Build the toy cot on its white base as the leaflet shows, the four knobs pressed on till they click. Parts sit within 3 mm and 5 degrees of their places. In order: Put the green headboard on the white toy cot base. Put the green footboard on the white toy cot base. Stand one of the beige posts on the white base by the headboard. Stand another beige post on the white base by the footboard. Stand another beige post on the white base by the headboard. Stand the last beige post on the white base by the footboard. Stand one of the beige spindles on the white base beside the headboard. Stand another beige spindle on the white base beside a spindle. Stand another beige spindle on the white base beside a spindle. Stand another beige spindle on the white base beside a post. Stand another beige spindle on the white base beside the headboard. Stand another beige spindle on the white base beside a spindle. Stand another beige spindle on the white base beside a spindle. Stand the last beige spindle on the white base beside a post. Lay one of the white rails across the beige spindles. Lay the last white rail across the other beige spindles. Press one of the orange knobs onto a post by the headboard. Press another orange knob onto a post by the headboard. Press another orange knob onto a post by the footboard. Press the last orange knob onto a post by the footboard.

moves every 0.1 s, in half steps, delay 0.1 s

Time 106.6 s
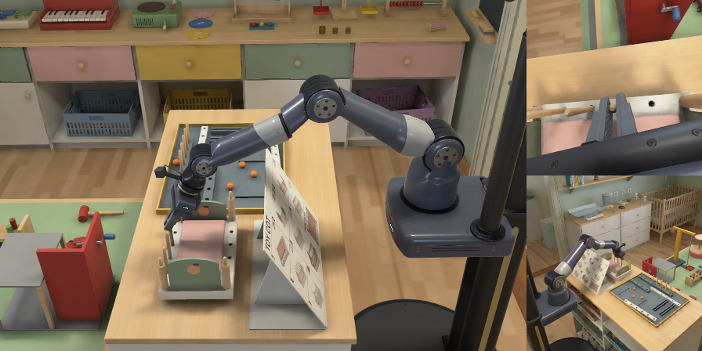C536 R428773570452587491482500598009e532684585

R503508500
hold
R501500502
hold
R501500502500500500521
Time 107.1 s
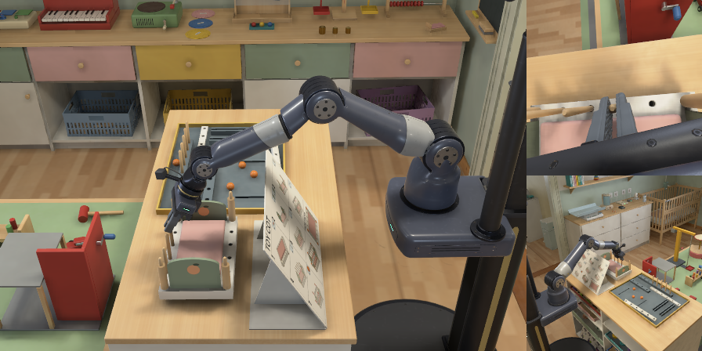C536 R429775569451587491482500598009e532685585

hold
hold
hold
hold
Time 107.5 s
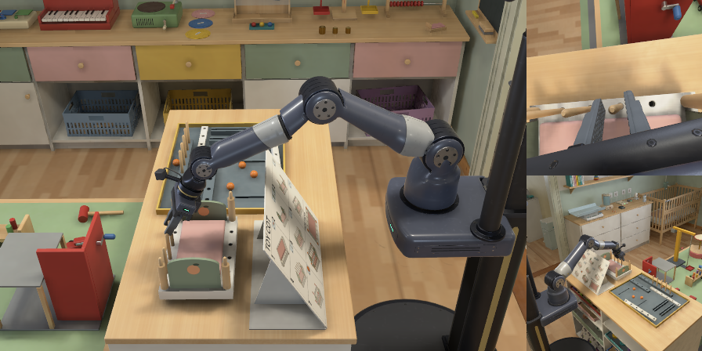C536 R428775569452587491482500598030e532685585

R503476500
R502440503
R502424526500504500500
R500434563500508500500
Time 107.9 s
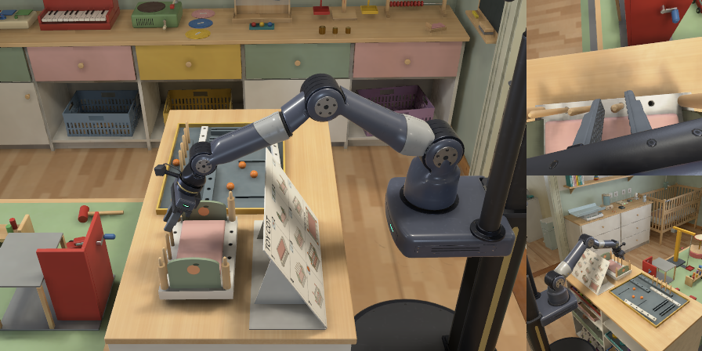C536 R429769569451587491482500598030e533682586

R497454591498512501500
R497472608498514501500
R499488614500516500500
R498492615500516500500
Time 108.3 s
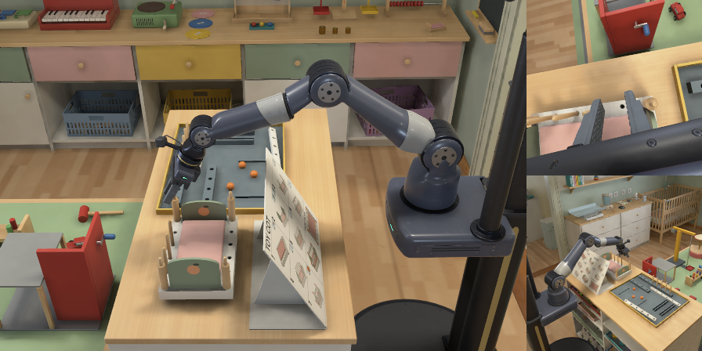C536 R428759587451587494490501600030e536677593

R499496617501516502500
R498500615501516502500
R498504615500516500500
R498506615500516500500
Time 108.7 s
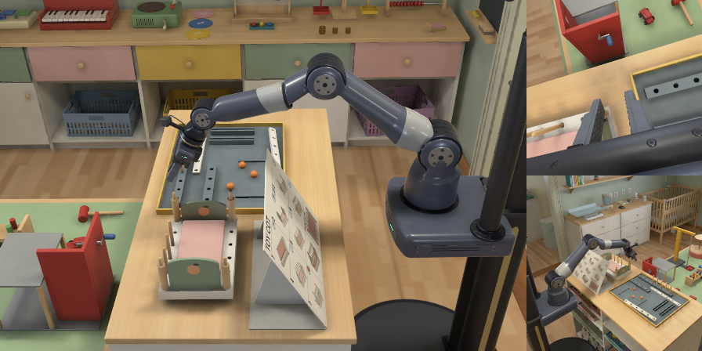C536 R427758612450586501502500600030e535678604

R499506614500516500500
R499510614502516499500
R498512612501514502500
R498516612501514502500
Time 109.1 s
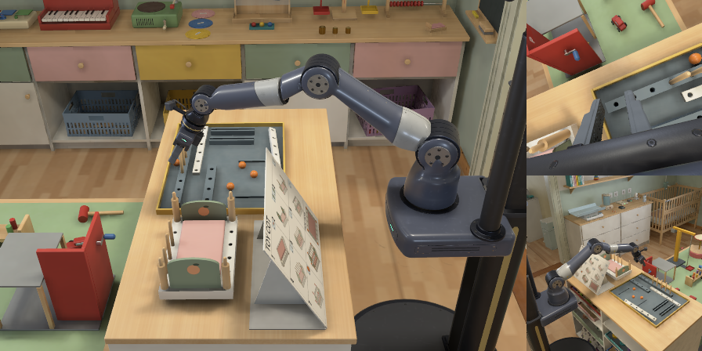C536 R426760637451587507514500599030e534684615

R499522610501516502500
R500534601500514500500
R499546571500510500500
R499556531
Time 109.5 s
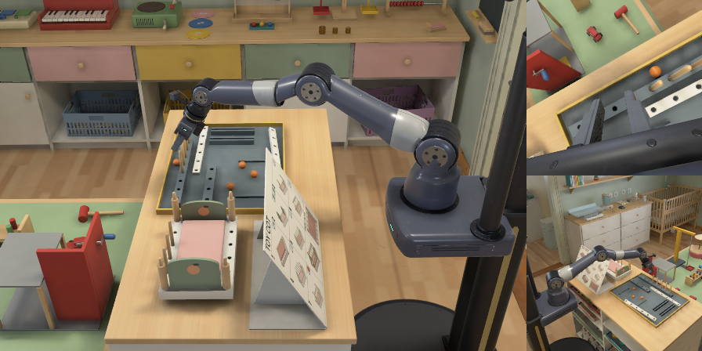C536 R425766661452587512524500597030e531696626

R501556504
R503546498
R502528499
R502512499
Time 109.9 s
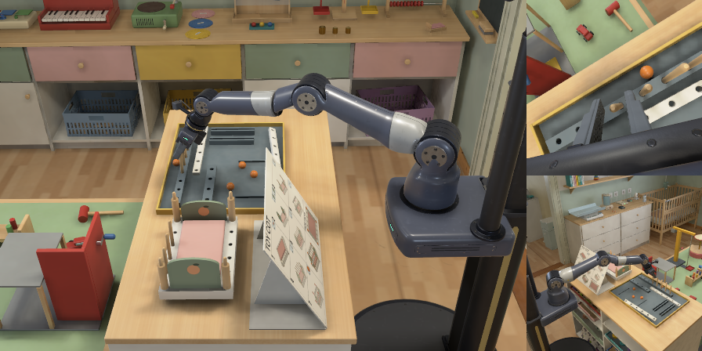C536 R425777665452587513526500596030e530704628

hold
hold
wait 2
R502496499
hold
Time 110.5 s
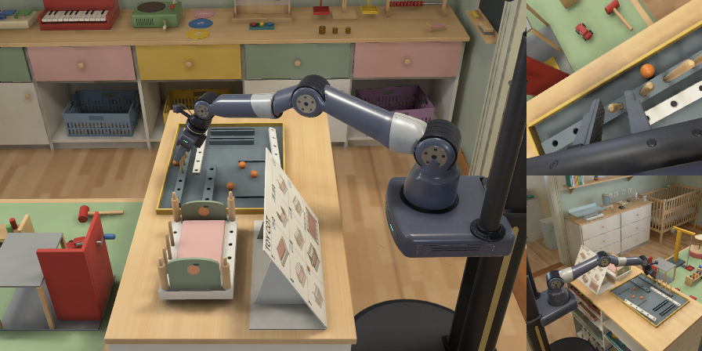C536 R425779665452587513526500596030e529705628

R500498497
hold
hold
R503498500500500500470
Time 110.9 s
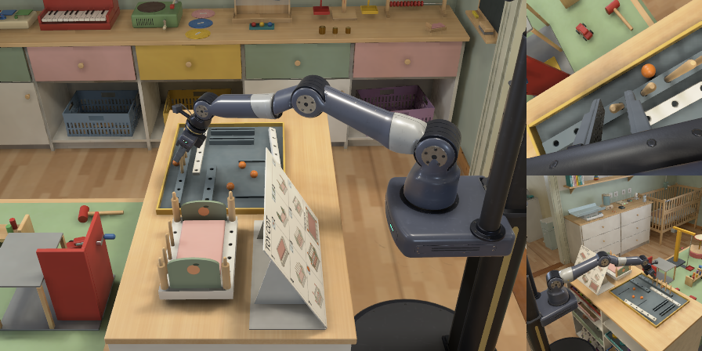C536 R424779664452587513526500596030e529705628

hold
hold
hold
hold
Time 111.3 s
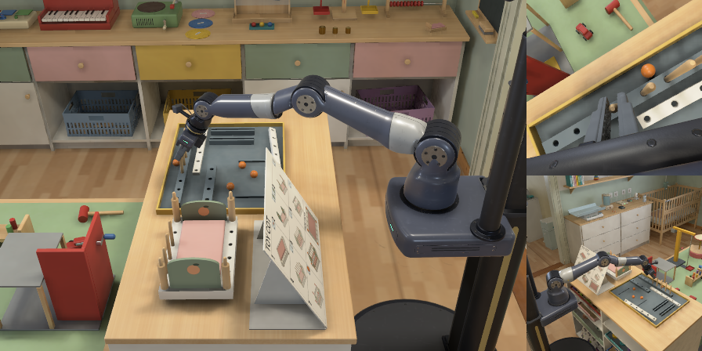C536 R424779664452587513526500596010e529705628

hold
hold
R502472499
R503436498
R504412479500498500500
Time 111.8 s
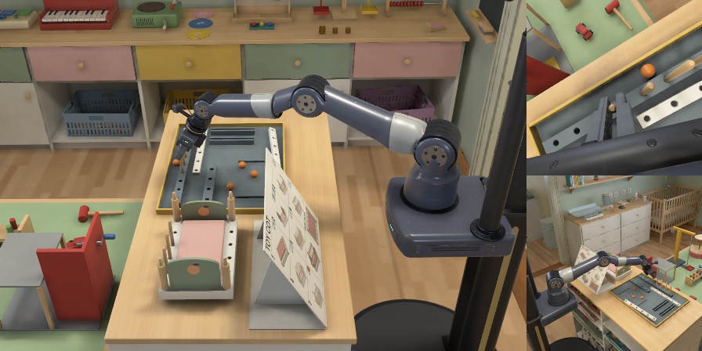C536 R424777664452587513526500596009e529704628

R505414451500496500500
R505424425500494500500
R506432412500492500500
R506438407500490500500
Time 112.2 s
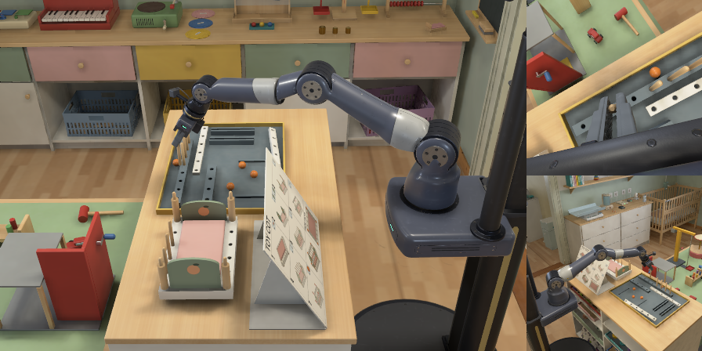C536 R425760655451586512524500597009e533690622

R507442404500490500500
R506446402500490500500
R506448400500490500500
R506454400499490498500
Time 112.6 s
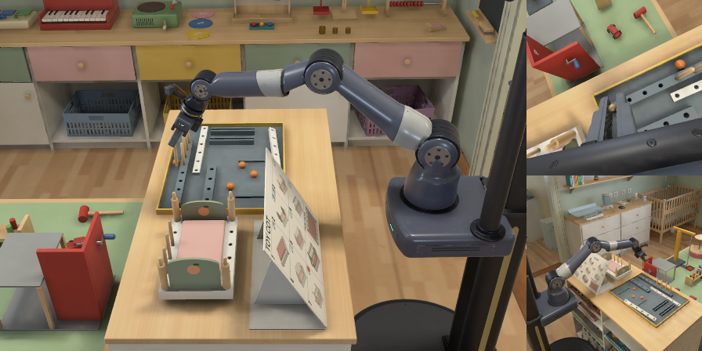C536 R426747634450586508516500599009e537678612

R506460397499490498500
R507472394500490500500
R507478391500490500500
R507496391500490500500
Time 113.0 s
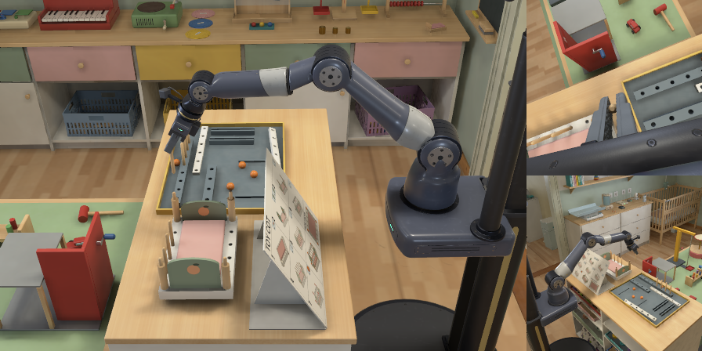C536 R427739612450587505509500600009e540672602

R507518394500490500500
R506546410500490500500
R504572434500492500500
R503592458
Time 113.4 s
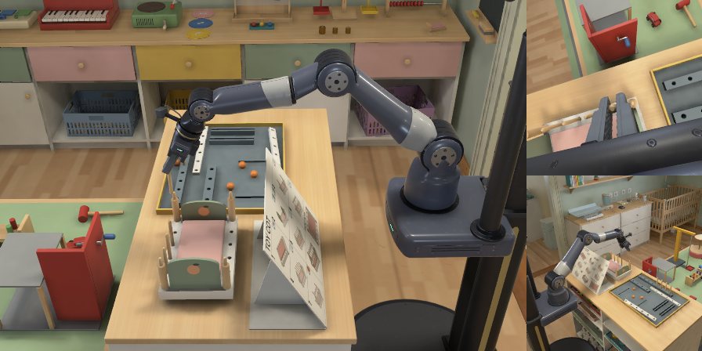C536 R428743589450587502502499600009e540671593

R503600478
R504584495
R503558500
R501530502
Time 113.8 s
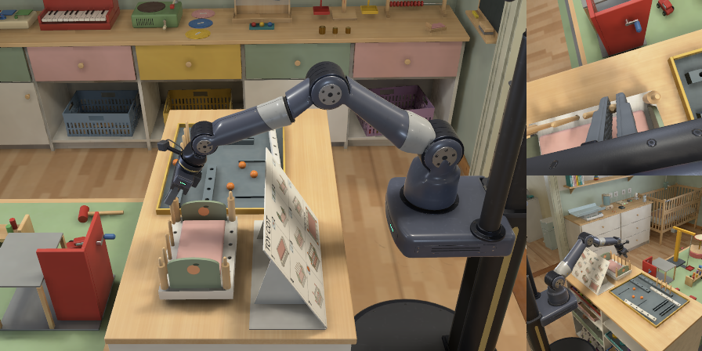C536 R429763583450587501500499600009e535678590

hold
R504500502
hold
R501498502
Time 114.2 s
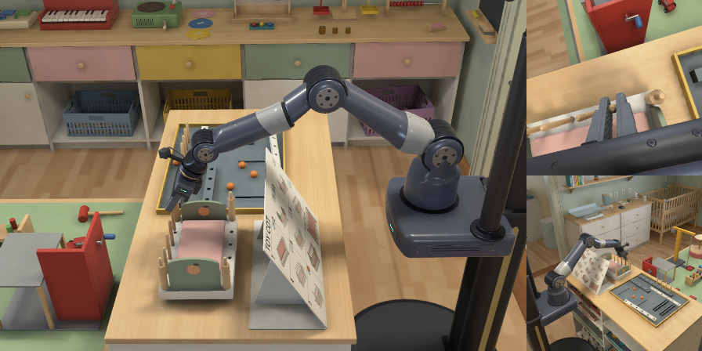C536 R429767583450587500500500600009e534679590

R501500502
R504506502
R504510502
R504510502
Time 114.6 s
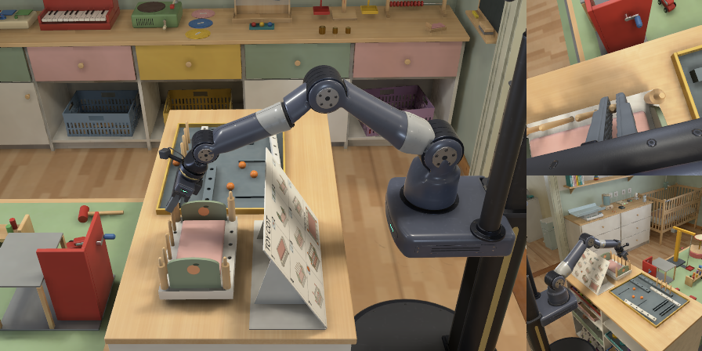C536 R429768583450587500500500600009e534680590

R504510502
R501510502
R501510502
R504510502
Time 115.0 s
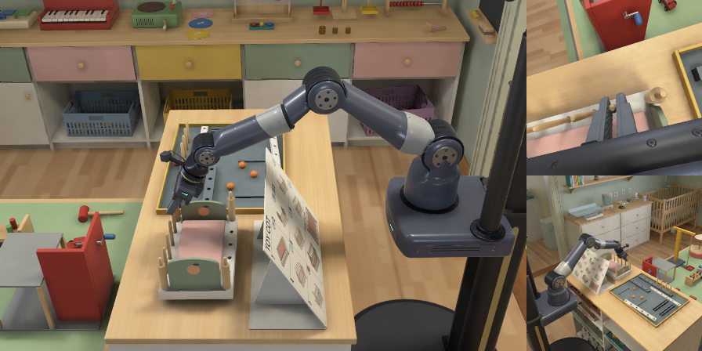C536 R429770583450587500500500600009e534681590

R503510500
R503510500
R503510500
R503510500
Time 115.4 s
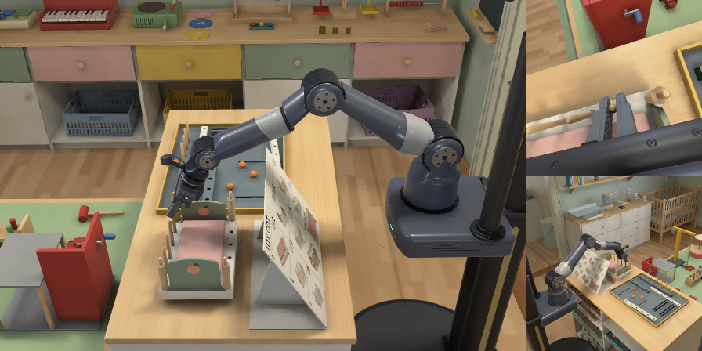C536 R429773583450587501500500600009e533682590

R501508502
hold
hold
R504500502500500500521
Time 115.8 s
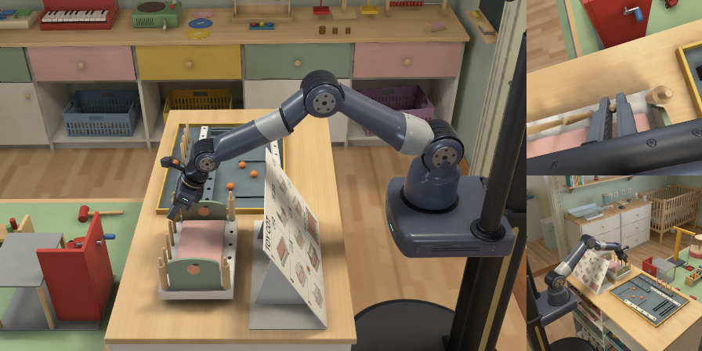C536 R429775583450587500500500600009e532683590

hold
hold
hold
hold
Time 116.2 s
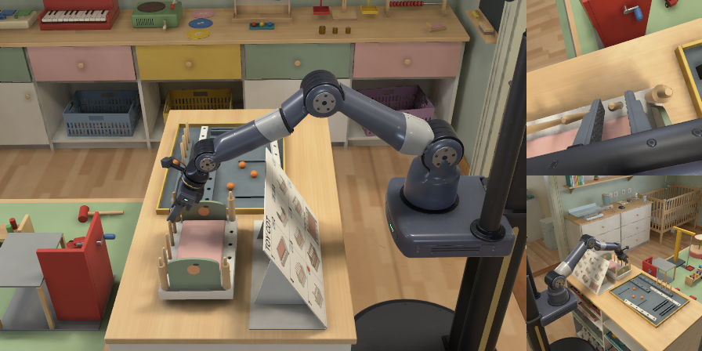C536 R429775583450587500500500600030e532683590

hold
R501482502
R501448502
R500422513
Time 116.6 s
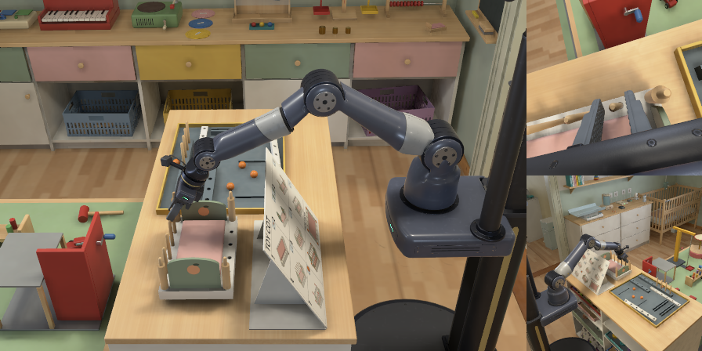C536 R429772583450587500500500600030e533682590

R497416535500500497500
R494440560500500493500
R489472584498500491500
R486502597498500491500
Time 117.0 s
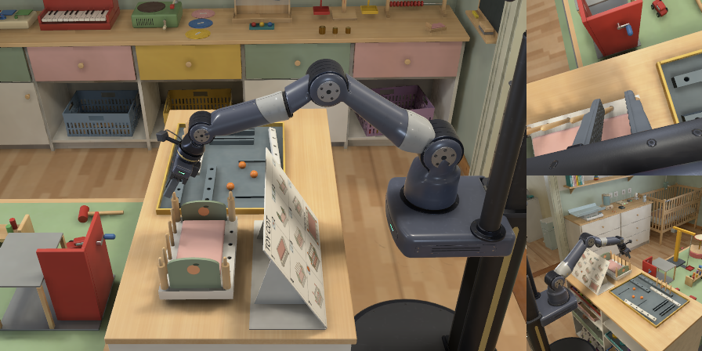C536 R427758593453588500500500600030e536677593

R488528593500500493500
R491538573501500494500
R496538544
R499528518
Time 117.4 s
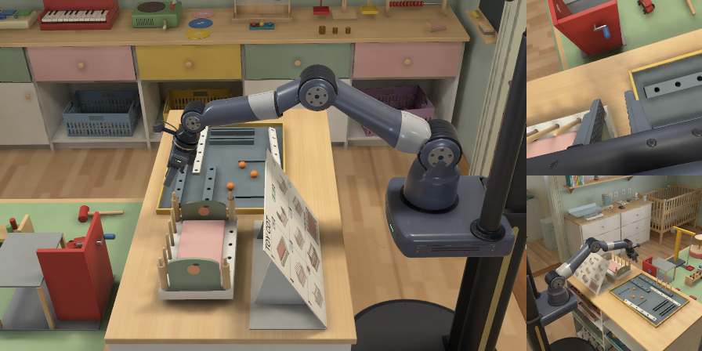C536 R424764610458591500500500600030e531685603

hold
hold
hold
B500498500
B500489500
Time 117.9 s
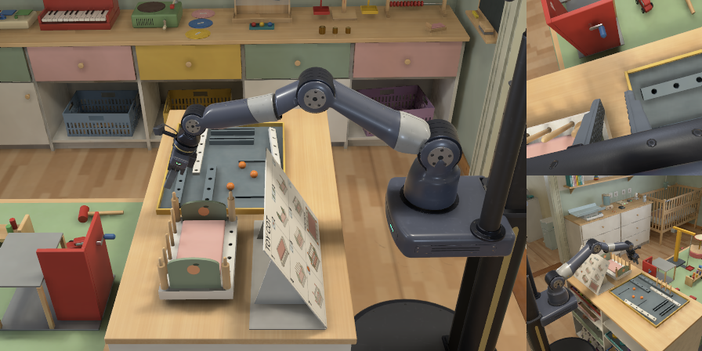C536 R424767611457590500500500600030e530688604

B500476500
B499464501
B499453501
B499445501
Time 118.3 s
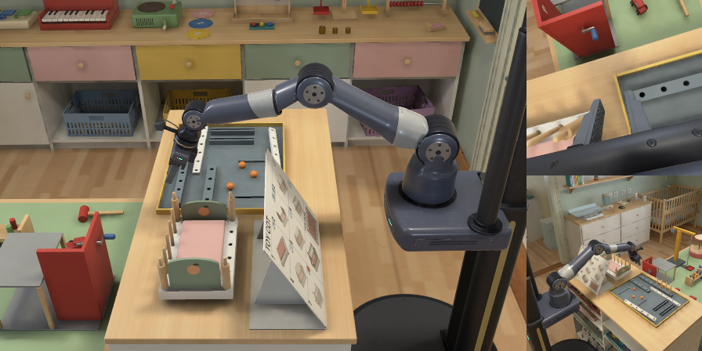C536 R424767620457590500500500600030e530688613

B499440501
B499437501
B499437501
B500440501
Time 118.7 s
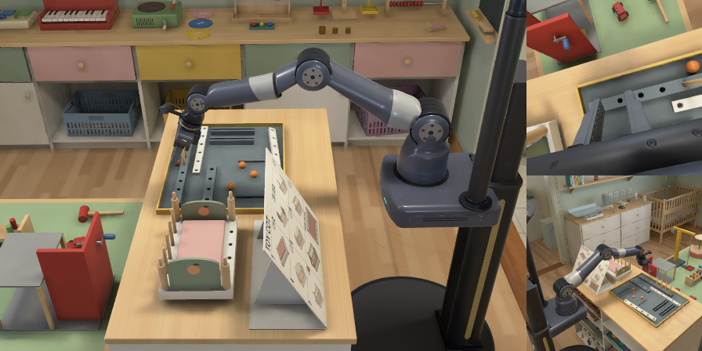C536 R425767645457590500500500600030e530688638

B500445501
B499454500
B499464500
B500477500
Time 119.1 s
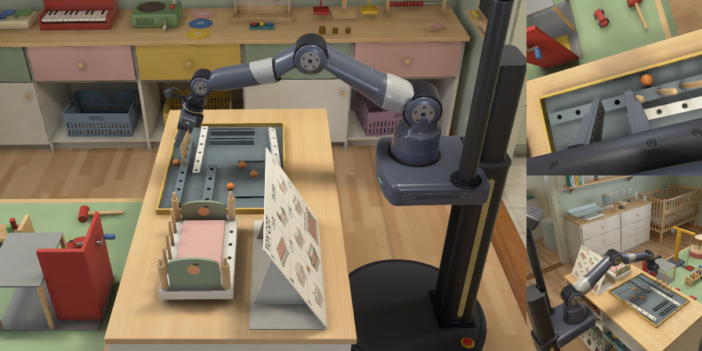C536 R424767669457591500499500600030e530688662

B500490500
hold
hold
R503498500
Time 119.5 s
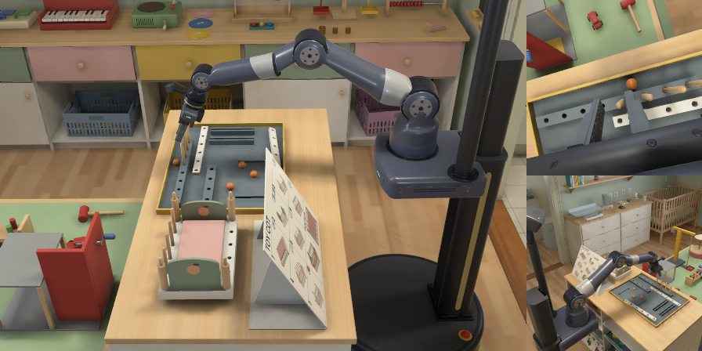C536 R425767675457590500499500600030e530688668

hold
hold
hold
R503512500
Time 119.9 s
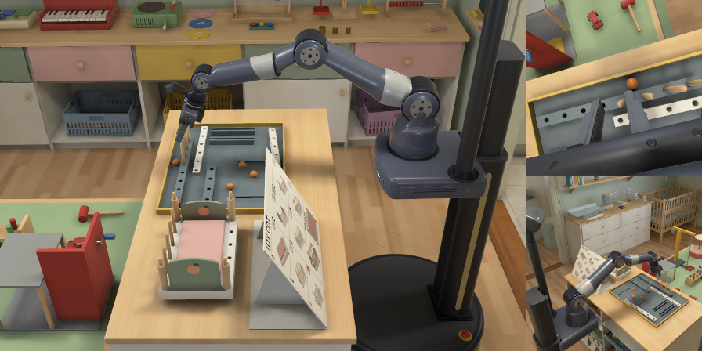C536 R425767675457590500500500600030e530688668

R502526503
R504540505
R504544505500502500500
R502540503
